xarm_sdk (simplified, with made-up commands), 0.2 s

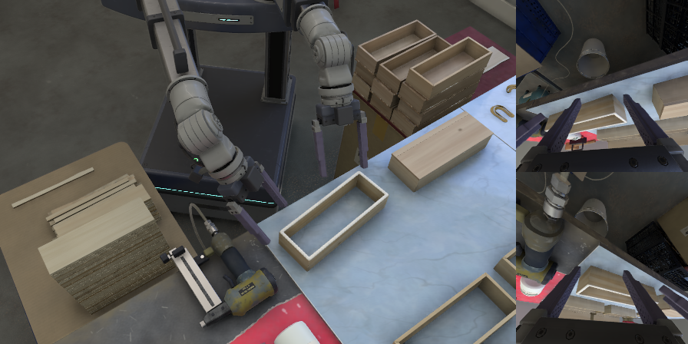R 702 273 285, 14 56 -82, -97 24 0, 80. L 548 402 285, 53 23 -82, -41 91 0, 80. Camera 1214 327 1113, -60 -10 -80, -16 99 0
right.set_servo_cartesian([702.4, 273.2, 285.3, 179.9, 35.1, -103.8])
right.set_gripper_position(850)
left.set_servo_cartesian([547.9, 402.1, 285.4, -179.8, 35.2, -155.6])
left.set_gripper_position(850)

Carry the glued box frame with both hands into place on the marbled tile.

right.set_servo_cartesian([707.3, 282.5, 285.3, 179.9, 35.0, -103.8])
left.set_servo_cartesian([556.3, 408.0, 285.3, -179.8, 35.2, -155.7])
